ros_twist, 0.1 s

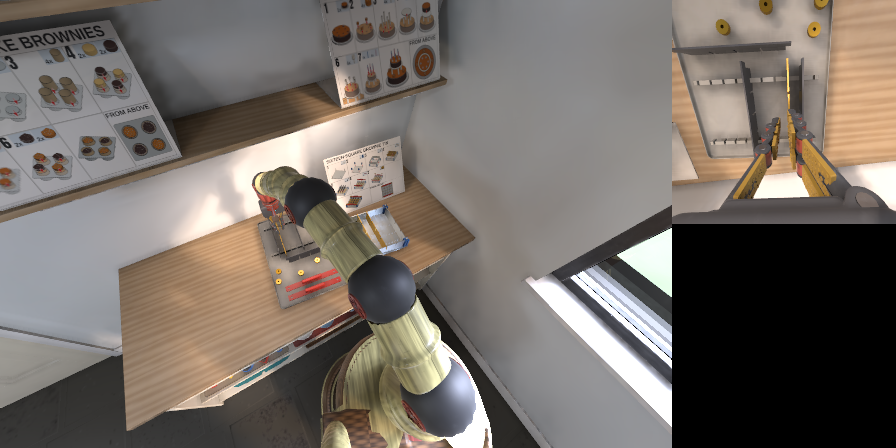R 688 380 938, 0 -1 -100, -29 96 -1, 11. Base. Camera 52 192 1865, 56 -6 -83, -9 -100 1

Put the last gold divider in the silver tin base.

twist: {linear: {x: 0.003, y: 0.019, z: -0.067}, angular: {x: 0.00, y: 0.00, z: 0.00}}
gripper: {position: 0.011}
cmd_vel: {linear: {x: 0.000, y: 0.000}, angular: {z: 0.00}}
